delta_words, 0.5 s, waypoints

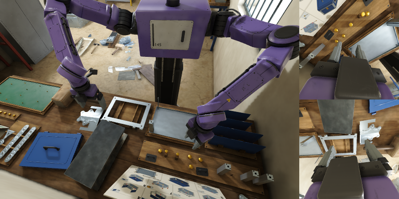R -288 523 391, 0 100 0, -99 0 14, 94. L 158 602 241, -12 99 -5, -44 -1 90, 47. Base. Camera 765, -3 78 62, 100 4 0

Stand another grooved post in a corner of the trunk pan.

R right 0 tipaway 0 L right 139 down 18 near 94 tipnear 1 cw 39 tipleft 2 B500500500
